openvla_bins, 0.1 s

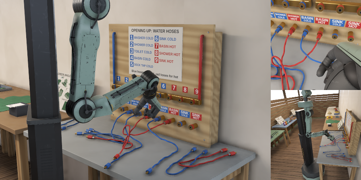R 28 131 1714, -49 77 41, 72 9 69, 19, tips 22 29 129, 23 83 130, 8 52 90, -14 49 79. Base. Camera 683, -1 -98 -20

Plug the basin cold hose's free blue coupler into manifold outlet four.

129 133 120 134 107 120 42 128 128 128 128 128 128 128 128 128 128 128 128 128 128 128
